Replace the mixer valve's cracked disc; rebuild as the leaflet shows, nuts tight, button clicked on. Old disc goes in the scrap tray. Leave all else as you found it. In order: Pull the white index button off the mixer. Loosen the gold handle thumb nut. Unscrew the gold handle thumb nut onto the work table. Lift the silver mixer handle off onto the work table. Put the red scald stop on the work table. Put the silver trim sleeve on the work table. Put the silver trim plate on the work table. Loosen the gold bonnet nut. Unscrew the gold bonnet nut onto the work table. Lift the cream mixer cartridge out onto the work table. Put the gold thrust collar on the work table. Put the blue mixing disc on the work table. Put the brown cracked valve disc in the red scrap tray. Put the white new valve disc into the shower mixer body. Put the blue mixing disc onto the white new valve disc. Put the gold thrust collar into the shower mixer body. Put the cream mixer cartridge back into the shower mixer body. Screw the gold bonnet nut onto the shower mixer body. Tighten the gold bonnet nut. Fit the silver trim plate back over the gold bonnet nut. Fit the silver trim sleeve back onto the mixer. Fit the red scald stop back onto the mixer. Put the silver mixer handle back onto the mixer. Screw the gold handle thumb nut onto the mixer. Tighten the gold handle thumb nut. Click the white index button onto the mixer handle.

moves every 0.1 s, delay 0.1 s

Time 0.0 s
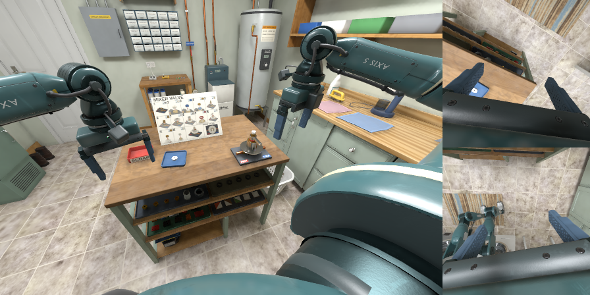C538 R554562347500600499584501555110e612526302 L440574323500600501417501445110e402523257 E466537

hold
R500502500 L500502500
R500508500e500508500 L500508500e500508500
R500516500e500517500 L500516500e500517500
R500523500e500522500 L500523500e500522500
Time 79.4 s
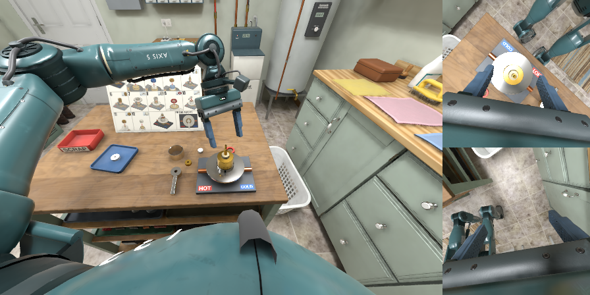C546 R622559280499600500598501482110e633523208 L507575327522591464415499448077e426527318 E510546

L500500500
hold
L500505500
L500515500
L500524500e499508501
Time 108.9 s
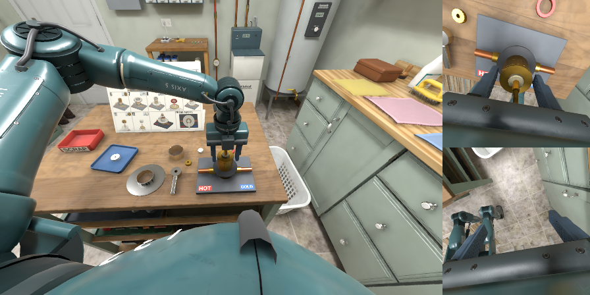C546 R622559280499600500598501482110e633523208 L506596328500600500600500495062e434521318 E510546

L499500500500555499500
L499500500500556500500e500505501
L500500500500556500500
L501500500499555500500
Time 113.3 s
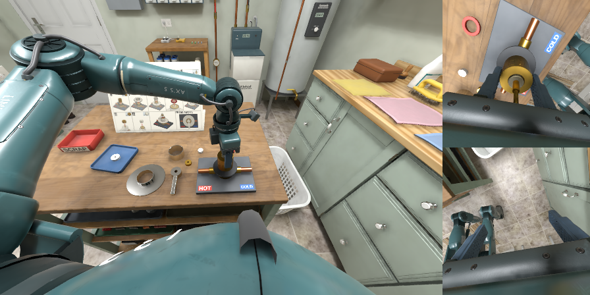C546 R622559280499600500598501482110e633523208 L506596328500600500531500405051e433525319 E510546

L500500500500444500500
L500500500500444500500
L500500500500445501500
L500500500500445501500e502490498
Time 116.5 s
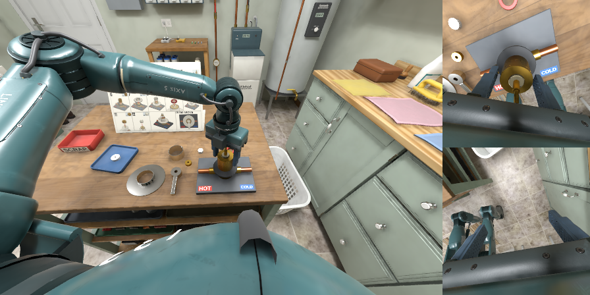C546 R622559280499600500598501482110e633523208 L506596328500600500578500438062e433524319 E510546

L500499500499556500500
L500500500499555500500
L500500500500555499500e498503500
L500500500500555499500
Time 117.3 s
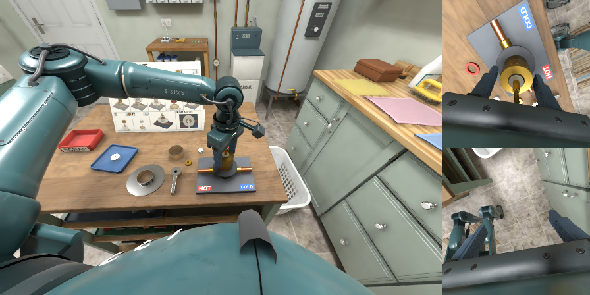C546 R622559280499600500598501482110e633523208 L506595328500600500430500428062e432529319 E510546

L500500500500556499500
L500500500500556500500
L500501500499555500500
L500501500499555500500
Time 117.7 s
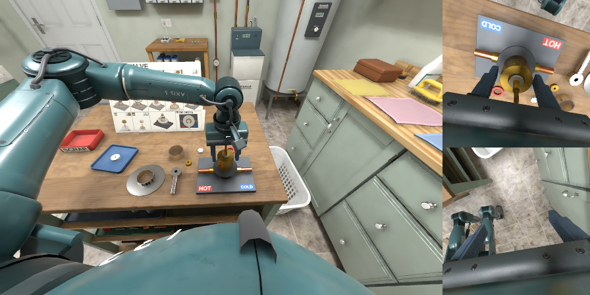C546 R622559280499600500598501482110e633523208 L506595328500600500400500504062e432530320 E510546

L500500500500555499500
L500500500500556499500e500500500
L500500500500556500500
L500500500500551500500
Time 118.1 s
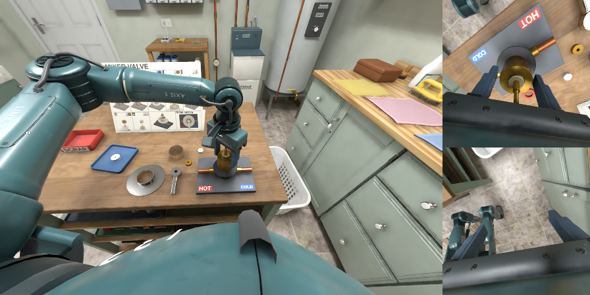C546 R622559280499600500598501482110e633523208 L506596328500600500436500577062e431532320 E510546

L500500500500532500500
L500500500500512500500
hold
L500500500500500500460
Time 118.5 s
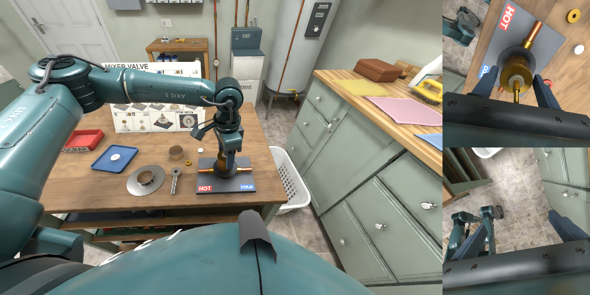C546 R622559280499600500598501482110e633523208 L506596328500600500470500595062e432533320 E510546

L500500500500499500460
L500500500500499500460
L500500500500500500460
L500500500500496500490
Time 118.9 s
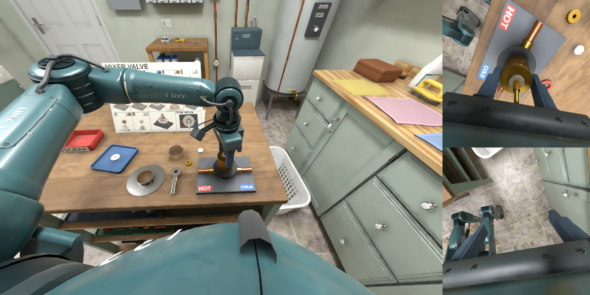C546 R622559280499600500598501482110e633523208 L506596328500600500470500595051e432533320 E510546

L500500500500477500490
L500500500500456500490
L500500500500446500500
L500500500500445501500e500493499
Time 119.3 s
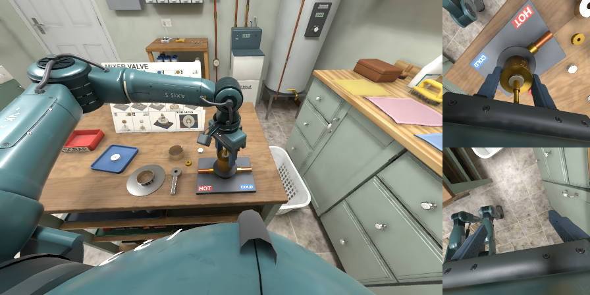C546 R622559280499600500598501482110e633523208 L506596328500600500432500573051e431533320 E510546

L500500500500445501500
L500500500500445501500
L500500500500445501500
L500500500500444502500
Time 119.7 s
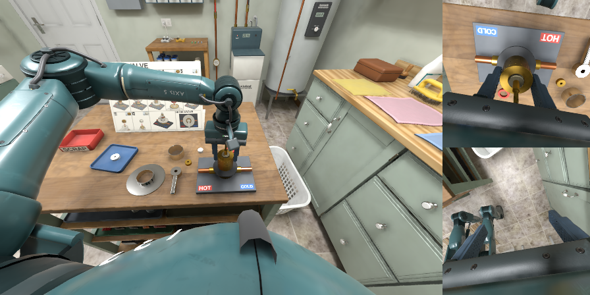C546 R622559280499600500598501482110e633523208 L506595328501600500400501499051e431530319 E510546

L500500500500444502500
L500500500500445502500e503494500
L500500500500445502500
L500500500500444502500
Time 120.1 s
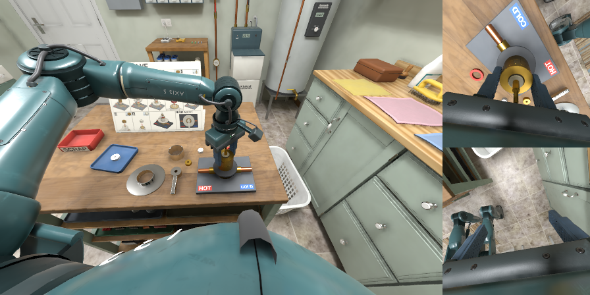C546 R622559280499600500598501482110e633523208 L506596328501600500433501426051e431529319 E510546

L500500500499444501500e503492499
L500500500499445501500
L500500500499445501500
L500500500499444501500
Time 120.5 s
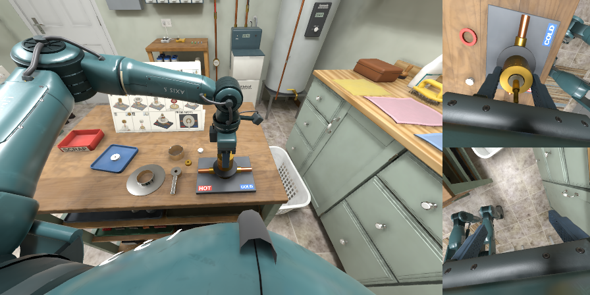C546 R622559280499600500598501482110e633523208 L506595328500600501510501401051e432526319 E510546

L500500500499444500500
L500500500500445500500
L500500500500445500500
L500500500500448500500e504493499
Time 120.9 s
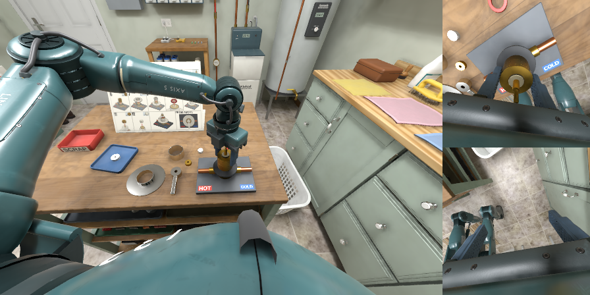C546 R622559280499600500598501482110e633523208 L506595328500600500574500433051e433524319 E510546

L500500500500468501500
L500500500500489501500
L500500501500498500500
hold
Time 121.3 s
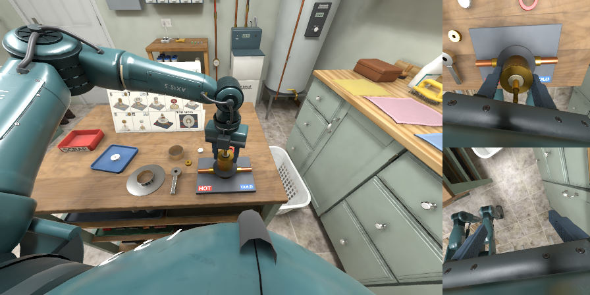C546 R622559280499600500598501482110e633523208 L506595328500600500597500476051e434522318 E510546

L500499500
L500497500
L500495500
hold
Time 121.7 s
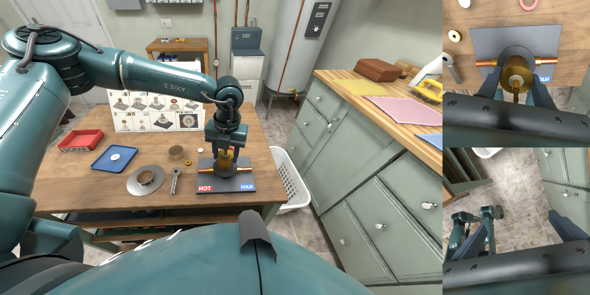C546 R622559280499600500598501482110e633523208 L506595328500600500597500476051e433522318 E510546

L500498500
hold
hold
L500486500
L500472500
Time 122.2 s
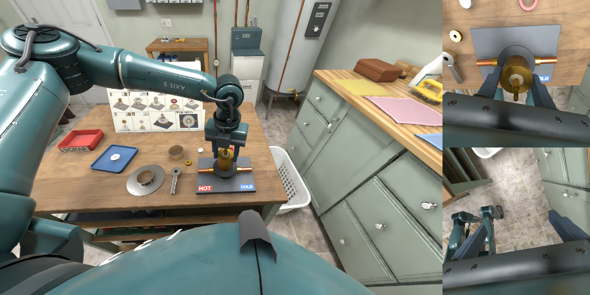C546 R622559280499600500598501482110e633523208 L506594328500600500597500476051e433522318 E510546

L500462500
L500459500
L500458500
L500461502
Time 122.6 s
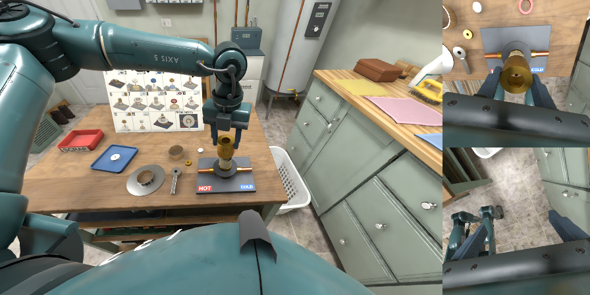C546 R622559280499600500598501482110e633523208 L506577328500600500597500476051e432516316 E510546

L496473515500501500500
L492489528
L488510535500501500500
L488525537500501500500
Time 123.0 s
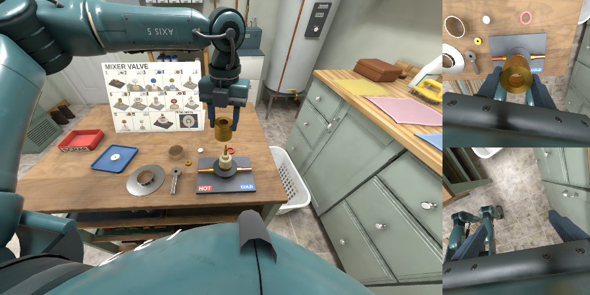C546 R622559280499600500598501482110e633523208 L504568334500600500597500475051e431512315 E510546

L489532536500501500500
L489535534500501500500e503518506
L490538532501502500500e505518506
L491539531
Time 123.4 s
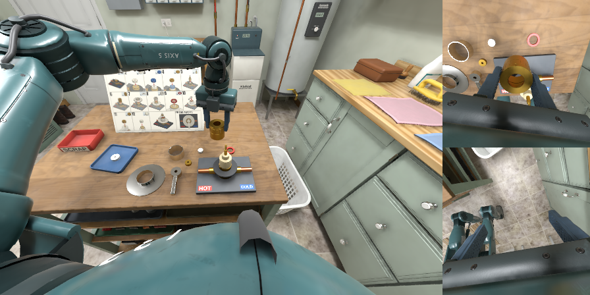C546 R622559280499600500598501482110e633523208 L498583351500600499596500473051e432520317 E510546

L492540528501501500500
L492541524500501500500
L494539518500502500500
L497534511
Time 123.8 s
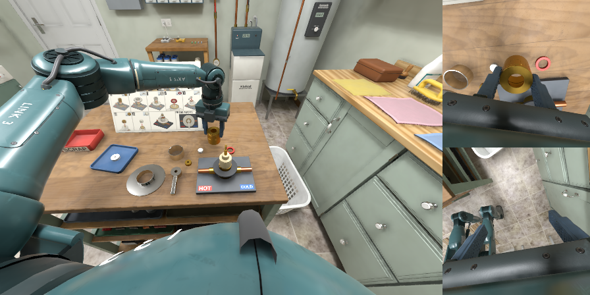C546 R622559280499600500598501482110e633523208 L495601363500600499596500472051e435530320 E510546

L499523505
L500512502
L500507500
L500506499
